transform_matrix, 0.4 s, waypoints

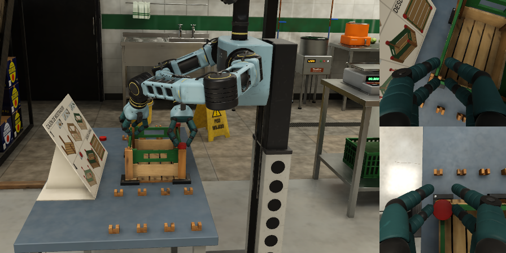R 281 185 157, 0 52 -85, 100 0 0, 25, tips 19 -20 131, 19 21 131, -19 22 131, -19 -22 131. L 459 151 199, 16 -52 -84, -95 -30 0, 6, tips 19 11 131, 19 -11 131, -19 -11 131, -19 11 131. Base. Camera 415 1590 665, -11 -95 -30, -99 11 2
right matrix: 0.001 1.000 -0.001 0.281 0.853 -0.001 0.522 0.185 0.522 -0.001 -0.853 0.157; gripper: 0.025; thumb: 0.019 -0.020 0.131; index: 0.019 0.021 0.131; middle: -0.019 0.022 0.131; ring: -0.019 -0.022 0.131
left matrix: 0.253 -0.953 0.164 0.459 -0.798 -0.301 -0.523 0.151 0.548 0.001 -0.837 0.199; gripper: 0.006; thumb: 0.019 0.011 0.131; index: 0.019 -0.011 0.131; middle: -0.019 -0.011 0.131; ring: -0.019 0.011 0.131
base: 0.000 0.000 0.000

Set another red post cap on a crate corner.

right matrix: 0.000 1.000 0.000 0.281 0.853 0.000 0.522 0.185 0.522 0.000 -0.853 0.156; gripper: 0.036; thumb: 0.019 -0.031 0.131; index: 0.019 0.031 0.131; middle: -0.019 0.003 0.122; ring: -0.019 -0.002 0.121
left matrix: 0.253 -0.954 0.164 0.459 -0.798 -0.301 -0.522 0.151 0.547 0.001 -0.837 0.199
